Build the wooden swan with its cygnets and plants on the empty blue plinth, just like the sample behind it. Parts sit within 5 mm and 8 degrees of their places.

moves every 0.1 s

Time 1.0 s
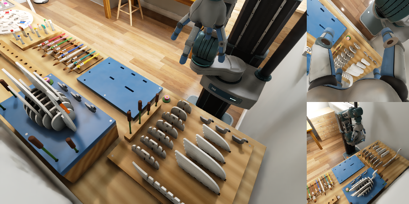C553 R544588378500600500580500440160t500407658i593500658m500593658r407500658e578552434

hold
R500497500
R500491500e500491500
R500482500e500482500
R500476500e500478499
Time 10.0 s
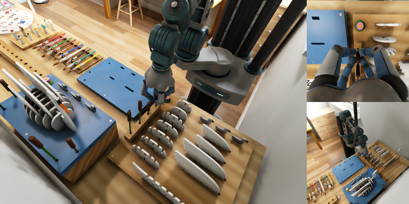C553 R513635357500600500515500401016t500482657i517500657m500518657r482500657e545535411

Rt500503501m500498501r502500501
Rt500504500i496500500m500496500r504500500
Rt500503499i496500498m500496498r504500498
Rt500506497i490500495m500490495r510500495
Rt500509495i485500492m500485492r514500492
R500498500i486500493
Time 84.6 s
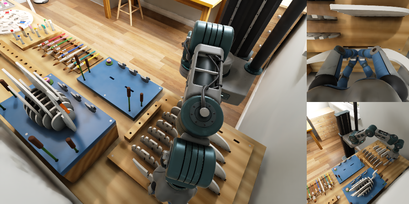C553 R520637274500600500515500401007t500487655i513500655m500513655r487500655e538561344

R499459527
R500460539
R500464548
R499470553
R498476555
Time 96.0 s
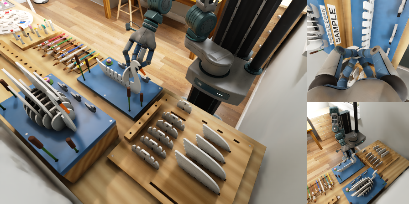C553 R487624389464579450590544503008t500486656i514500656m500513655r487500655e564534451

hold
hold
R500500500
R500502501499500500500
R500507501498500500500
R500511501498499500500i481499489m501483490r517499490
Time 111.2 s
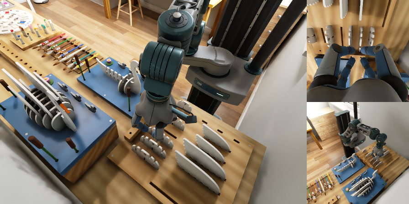C553 R509623315500600501402500480030t500476657i525500658m500525658r476500657e532549382

R503522490499505500500
R500512498
hold
hold
hold
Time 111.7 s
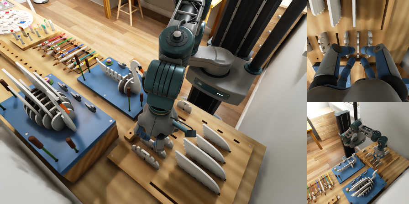C553 R510629312500600500401500485030t500476657i525500658m500525658r476500657e532551380

R499507500
R500515499
R500522499
R499525499500499500500
R500520500
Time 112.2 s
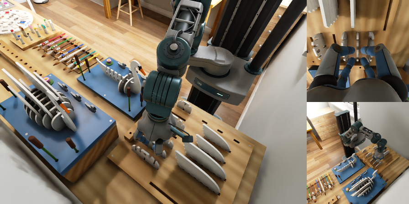C553 R510637312500600500401500484030t500476657i525500658m500525658r476500657e531553378

R500512500t500506500i494500500m500494500r506500500
R500505500t500504499i497500499m500497499r503500499
Rt500506497i490500496m500490496r509500496
Rt500505500i495500500m500495500r505500500
Rt500502501i497500501m500497501r502500501
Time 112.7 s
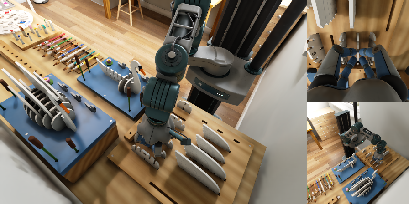C553 R510641312500600500401500484016t500482656i517500656m500517656r483500655e531554377

Rt500501502i499500502m500499502r501500502
Rt500504501i497500501m500497501r496500501
Rt500502499i497500499m500497499r503500499
Rt500507496i489500494m500489494r511500494
Rt500511492i481500488m500482488r520500489
R500498500t500513493i480500488m500480488r520500489
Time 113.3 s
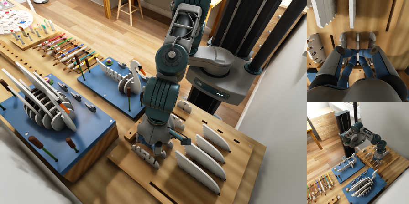C553 R510641312500600500401500484009t500486656i514500656m500514656r485500656e531554377

R500491500m500482489r518500490
R501481501t500511494i482500489
R502469503e503493508
R504459507e505490514
R510455519
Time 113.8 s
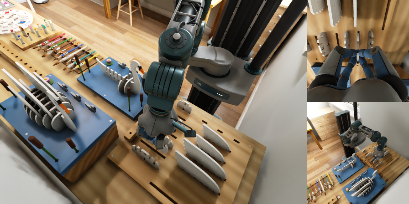C553 R511628313500600500401500484008t500486656i513500656m500513656r486500655e533550381

R515457531
R517466544
R516476552
R514485558501498499500
R512491560501495499500
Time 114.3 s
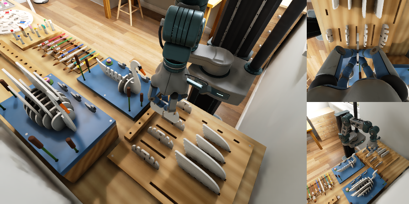C553 R518612337500600499402500483008t500486656i513500656m500513656r486500655e540539406

R507495561501488500500
R503497562501480500500
R498498561501474499500
R493499558501470499500
R487500553501469500500
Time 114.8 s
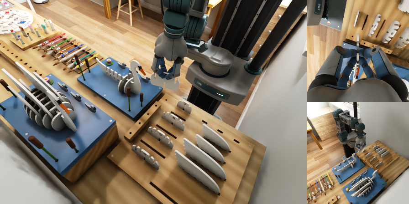C553 R519610369500600499415499448008t500486656i513500656m500513656r486500655e550535434

R482500549501469500500
R476501545501469499500
R470501540501469500500
R463500532501469500500
R457500525501469500500
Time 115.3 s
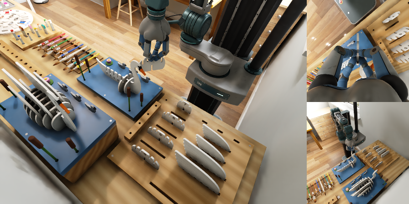C553 R504610391500600499458499409008t500486656i513500656m500513656r486500655e554535442

R449502514501469500500m501483490
R445504504500470501500
R446509493500473501500e460511477
R452513486500478501500
R467517487500485501500i482499490m501483490r518499490
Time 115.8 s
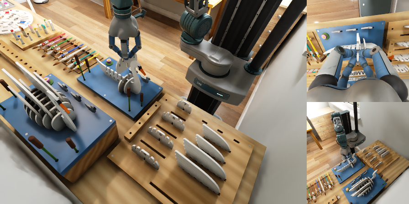C553 R478613392502600500508500400008t500486656i513500656m500513656r486500655e537539432

R482518490500491502500i482499490m501483490r518499490
R493511495m501483490r518499490
R499504498500499501500i482499489m502483490r518499490
Ri482499489m502483490r518499490
R500500499i482499489m502483490r518499490
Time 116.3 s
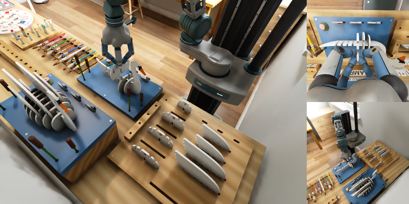C553 R473618390500600500516500401008t500486656i513500656m500513656r486500655e532540429

Ri482499489m502483490r518499490
R501504500i482499489m502483490r518499490
R502509500i482499489m502483490r518499490
R501513500i482499489m502483490r518499489
R500515500i482499489m502483490r518499489
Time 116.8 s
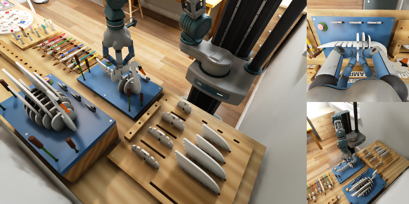C553 R473621390500600500516500401008t500486656i513500656m500513656r486500656e532541428

R500516499i482499489m502483490r518499489
R501517500i482499489m502483490r518499489
R500516500i482499490m502483490r518499490
R500515500i482499489m502483490r518499489
R500513500i482499489m502483490r518499489
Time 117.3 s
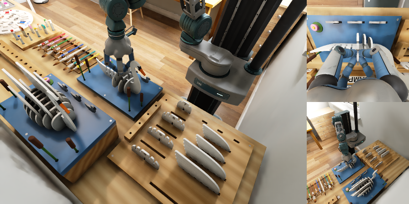C553 R473630390500600500516500401008t500486656i513500656m500513656r486500655e530542427

R500510500i482499489m502483490r518499489
R500505500i482499489m502483490r518499489
Ri482499489m502483490r518499489
R500500500i482499489m502483490r518499489
Ri482499489m503483490r518499489
R500500500500500499500t500508496i487499493m502487493r514499493
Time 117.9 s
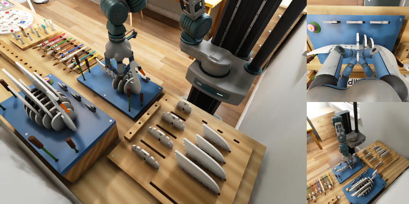C553 R473633390500600500516500401008t500486656i513500656m500513656r486500655e530542427

Rt500503499i495500498m501496498r505500498
Rt500499500i501500500m500501500r499500500
Rt500497500i503500500m500503500r497500500
Rt500495500i505500500m500505500r495500500
Rt500492500i508500500m500508500r492500500
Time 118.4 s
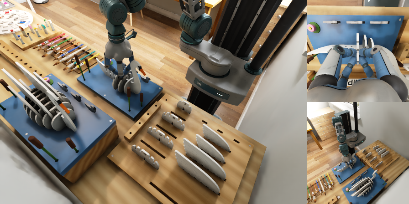C553 R473633390501600500516500401015t500483656i517500656m500517656r483500656e529542427

Rt500492501i509500501m500509501r491500501
Rt500495501i506500501m500506501r495500501
R500499500
R501492500500501500500m500502501
R503483502500502500500i502500501m500502501
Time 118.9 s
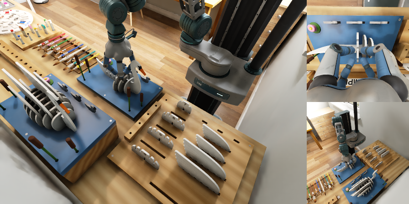C553 R473631390501600500515500401030t500475657i524500657m500524657r475500657e530542427

R508471506500507500500
R515462510501512500500
R526459511501518500500
R535461509500523500500
R543472502500526500500
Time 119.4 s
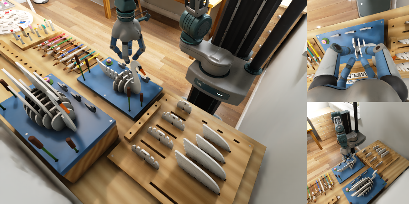C553 R484613394500600500489500401031t500475657i525500658m500525657r476500657e543536435

R548486493501527499500
R549499484501529499500
R548508479500530499500
R546514475500530499500
R544518472500530499500
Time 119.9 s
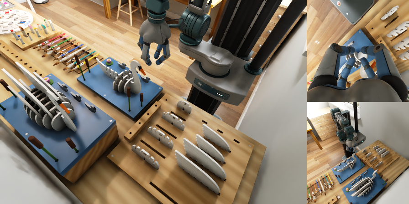C553 R509612387500600500440500420031t500475657i525500658m500525657r476500657e554535442

R542520470500530499500
R542521469500530500500e497500490
R543523467500530500500
R544524466499528500500
R540524465499524499500
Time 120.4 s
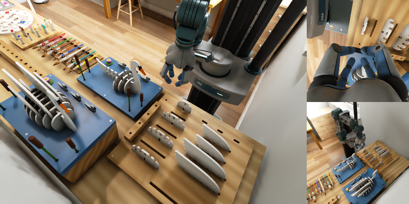C553 R532623370499600501407499463031t500475657i525500658m500525657r476500657e552535435

R536523468499519499500
R528518476499513499500
R518513484499507500500
R509508492499503500500
hold
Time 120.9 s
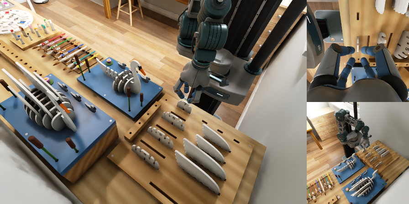C553 R544632359499600501401499484031t500475657i525500658m500525657r476500657e550536424

hold
hold
R500507499
R500515500
R499523500
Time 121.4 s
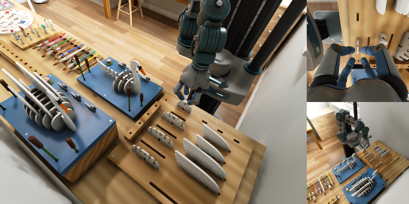C553 R545635359500600500401500484031t500475657i525500658m500525657r476500657e550536423

R499525500
R500520500
R500512500t500505500i494500500m500494500r505500500
Rt500511500i488500500m500488500r511500500
Rt500509501i491500500m500491500r509500501
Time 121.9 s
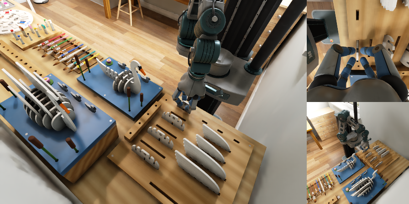C553 R544644359500600500401500484022t500480657i521500658m500520658r479500657e549537418

Rt500504499i493500497m500493497r506500498
Rt500508495i486500492m500486492r513500493
Rt500513491i478500487m500479487r520500487
R500499500t500513493r520500489
R500492500t500511494i482500490m500482490
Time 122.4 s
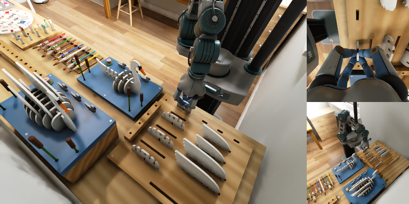C553 R544643359500600500401500484008t500486655i513500656m500513655r486500656e550537418

R499485501
R493483506500499499500
R485485513500497499500
R474484523500491500500
R466482531500485500500
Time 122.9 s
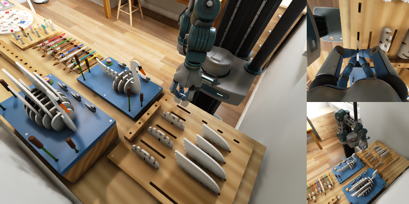C553 R538635365500600500403500478008t500486655i513500656m500513656r486500656e550536427

R460480536500479500500
R458480538500475500500
R458480538501472500500
R459481538501470501500
R459481536501469501500
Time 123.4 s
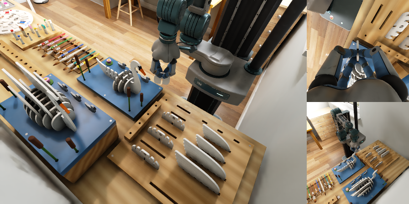C553 R516624384501600499423500436008t500486655i513500656m500513656r486500656e554535441

R459482535500469501500
R457483532500469500500i482499490r519499488
R454486529501469500500
R448491521501470501500
R443496514501470501500
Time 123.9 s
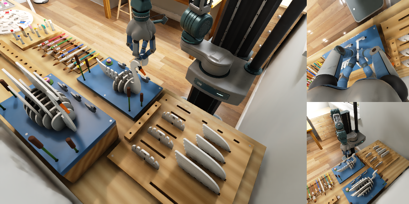C553 R492616400501600499470500405008t500486655i513500656m500513656r486500656e549535440

R439502508501472501500e458511484
R439506504500475501500
R442509503500479501500
R447509502500483501500
R459509501500491502500
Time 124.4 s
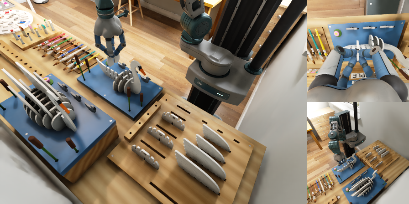C553 R461619404502600500513500401008t500486655i513500656m500513656r486500656e526543431

R473507502500497502500
R487504500i483499490m499483490r519499488
Ri483499490m499483490r519499488
R500501499i483499490m499483490r519499488
Ri483499490m499483490r519499488
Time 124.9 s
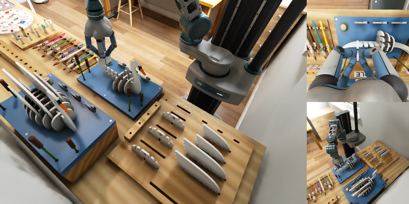C553 R454621404500600500516500401008t500486655i513500656m500513656r486500656e520545430

Ri483499490m499483490r519499488
Ri483499490m499483490r519499488
R500502500i483498490m499483490r519499488
R500507500499501499500i483498490m499483490r519498488
R500511499i483498490m499483490r519498488
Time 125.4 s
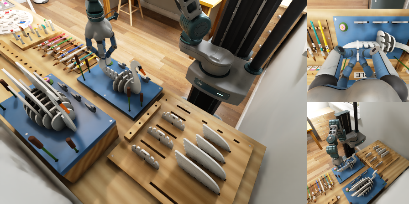C553 R454623404501600499515499401008t500486655i513500656m500513656r486500656e520546430

R500513500500500499500i483498490m499483490r519498488
R500513500i483498490m499483490r519498488
R500513500i483498490m499483490r520498488
R500513500i483498490m499483490r520498488
R500513500i483498490m499483490r520498488
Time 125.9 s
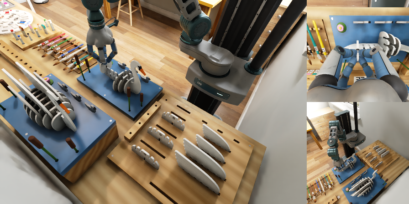C553 R454630404502600499515499401008t500486655i513500656m500513656r486500656e518547429

R500514500i483498490m499483490r520498488
R500514500i483498490m499483490r520498488
R500512500i483498490m499483490r520498488
R500509500i483498490m499483490r520498487
R500506500i483498490m499483490r520498487
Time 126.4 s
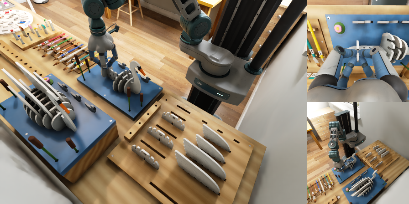C553 R454636404502600499515499401008t500486655i513500656m500513656r486500656e517548429

Ri483498490m499483490r520498487
Ri483498490m499483490r520498488
Ri483498491m499483491r520498488
Ri483498491m499483491r520498488
Rt500505498i491499496m499491496r510499495
Rt500501500i500500499m500500499r500500499
Rt500498500i502500500m500502500r498500500
Rt500496500i504500500m500504500r496500500
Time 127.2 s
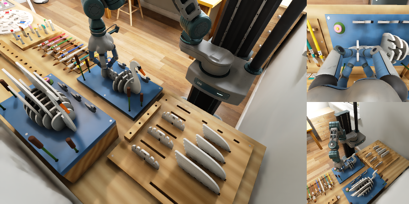C553 R454637404501600499515499401012t500484656i516500656m500515656r484500656e517548429

Rt500493500i508500500m500507500r493500500
Rt500491501i509500501m500509501r492500501
Rt500494501
Rm500504501
R501497499i501500500
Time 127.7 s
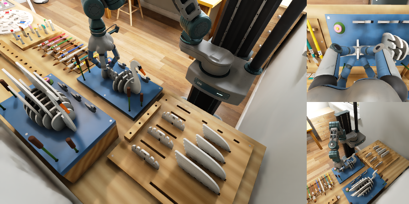C553 R454637404501600499515499401030t500476657i524500657m500524657r476500657e517548429

R501490498
R505483492
R510479482
R516474471500504500500e512495493
R521469463500511499500e513493490
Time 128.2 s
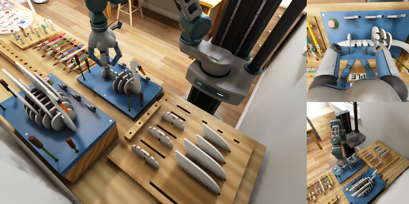C553 R459626395501600499511499401030t500476657i524500657m500524657r476500657e521546427

R524466459500518499500
R525466456500522500500
R527469455501525500500
R531472456501527499500
R535480457500529499500
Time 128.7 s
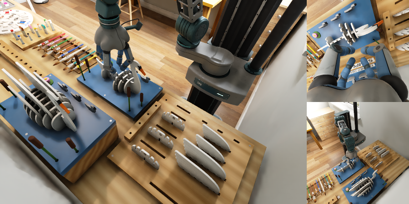C553 R474609371501600500466500406030t500476657i524500657m500524657r476500657e528540419

R540489459500530500500
R545499464501531500500
R548509468501531500500
R548517472500530500500
R549522475500530500500
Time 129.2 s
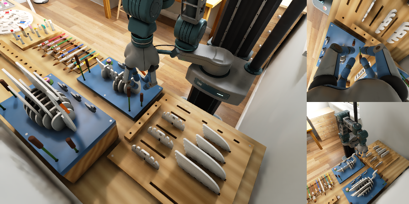C553 R499612354500600500421500439030t500476657i524500657m500524657r476500657e537537414

R550525476500529500500
R550526477499527500500e508502494
R548526479499524499500
R545526482499520499500
R537524483500515499500
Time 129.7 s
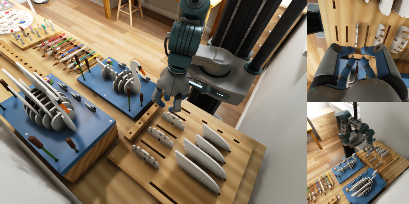C553 R525626343500600500402500478030t500476657i524500657m500524657r476500657e542537409

R526518488500509500500
R514511494499505500500
R505504498
R501501500
R500500500
hold
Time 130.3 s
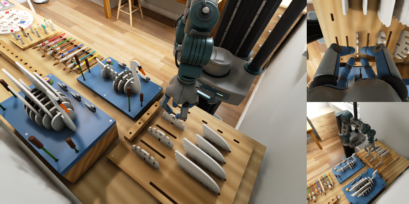C553 R531630340500600500401500485030t500476657i524500657m500524657r476500657e543538406

R500504500
R500510500
R500518500
R500525501
R500524501
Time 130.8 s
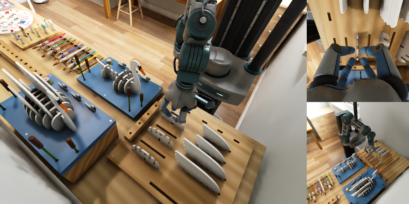C553 R531638340500600500401500485030t500476657i524500657m500524657r476500657e542539403

R500516500
R500507500t500511500i489500500m500489500r511500500
R500502500
Rt500506500i495500500m500494500r506500500
Rt500503498i493500497m500493497r507500497
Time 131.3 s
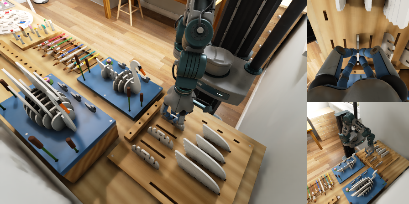C553 R531642340500600500401500485013t500484657i516500658m500516658r484500658e542539401

Rt500508495i486500492m500486492r513500492
Rt500513492i479500487m500479487r521500487
R500495500i481500489r519500489
R500487500t500511494
R498478505i483500490m500482490
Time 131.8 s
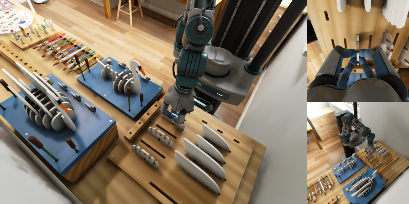C553 R531640340500600500401500485008t500486655i513500655m500514656r486500656e542539402

R494471512
R489467523500495499500
R484467536501488499500
R480470546501482500500
R479473550500478500500
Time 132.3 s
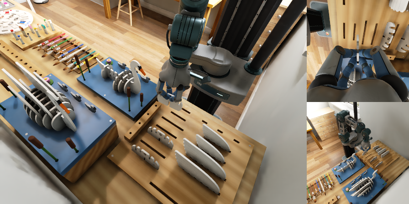C553 R524623355500600500405500470008t500486655i513500655m500514656r486500656e545535421

R478476550500474500500
R476479550501471500500
R474482548501470500500
R471485546501470500500
R466489542501470500500
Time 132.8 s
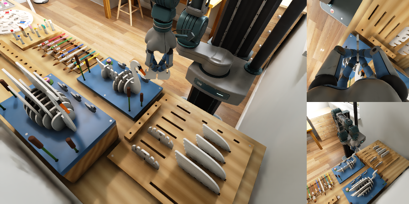C553 R510612381500600499433500426008t500486655i513500655m500513656r486500656e552535439

R460493536501470500500
R454498530501469500500
R449503525501469501500
R445508520500471501500e469506489
R443511515500472501500
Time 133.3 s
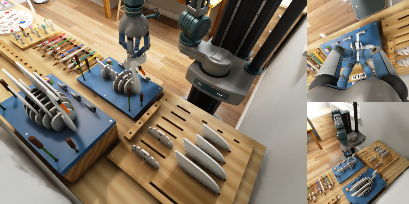C553 R485611396501600500482500402008t500486655i513500655m500513656r486500656e544536436

R443513512500475501500
R446515508500480501500
R455515505500486501500
R468513503500492501500
R482509501501496502500
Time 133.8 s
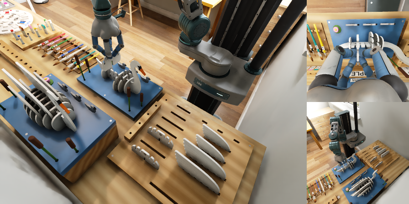C553 R460618401502600500514499401008t500486655i513500655m500513656r486500656e525542429

R493504500
R498501500500500501500
Rt500510495i483499490m500482489r518499489
Ri483499490r518499489
Ri483499490r518499489
